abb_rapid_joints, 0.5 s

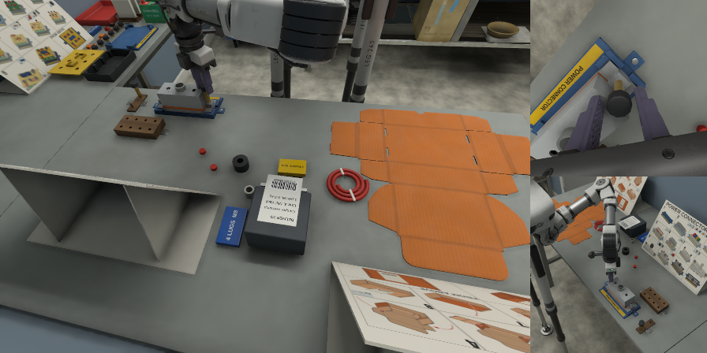R joints -2 108 83 129 72 84 -95, 389 -328 89, 0 0 -100, 54 84 0, 35. Torso joints 563. Base. Camera 996 -6 524, -57 -16 -81, -18 98 -7
MoveAbsJ [-1.9,108.0,82.8,129.5,71.6,84.0,-94.8], vmax, fine, tool0;
g_MoveTo 35.1;
Set_torso [562.7];
Set_base [0.0,0.0,0.0];

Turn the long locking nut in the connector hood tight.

MoveAbsJ [-1.9,107.9,82.6,129.7,71.7,84.1,-142.6], vmax, fine, tool0;
g_MoveTo 0.1;
Set_base [-0.1,0.0,0.0];
